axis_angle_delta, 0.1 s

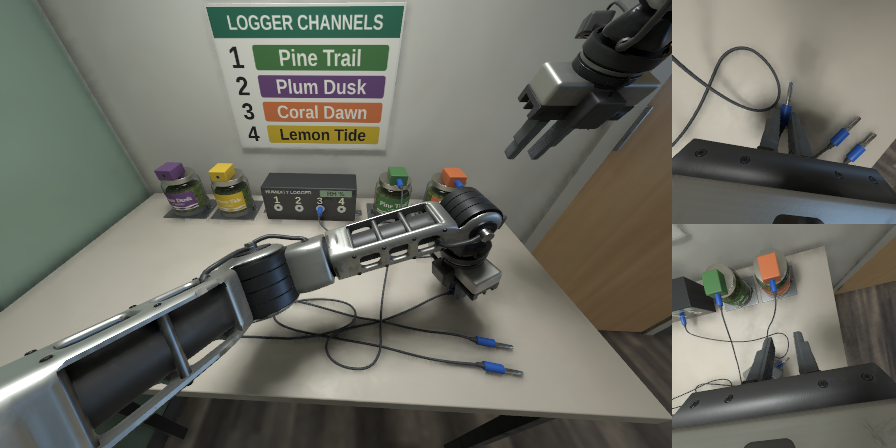R 505 -281 1094, 40 0 -92, 2 -100 0, 28. L 406 -216 850, 12 -28 -95, -92 -39 0, 12. Base. Camera 126 5 1230, 78 5 -63, 6 -100 0

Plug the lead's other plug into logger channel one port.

right position: 0.0 0.0 0.0
left position: 0.4 1.2 3.9; rotation: 0.02 -0.01 1.00 2.1; gripper: 0.0
base: 0.0 0.0 0.0
